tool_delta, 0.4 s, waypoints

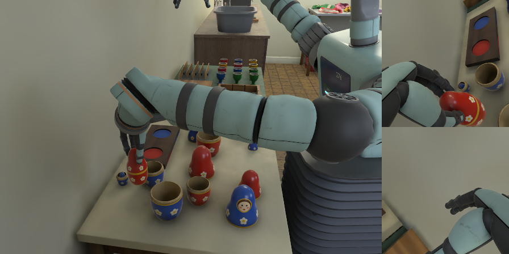R 3 103 980, 0 100 0, -100 0 1, 81, tips 13 -10 103, 18 89 104, 3 90 105. L -126 353 508, 0 100 0, 53 0 -85, 26, tips 13 -20 104, 20 -58 105, 5 -58 105. Base. Camera 508, -1 49 87, 100 1 0

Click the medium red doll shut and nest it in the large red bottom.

R500500500500500500500 L626554513500501533485t501485496i499508498m500508497 B500500500
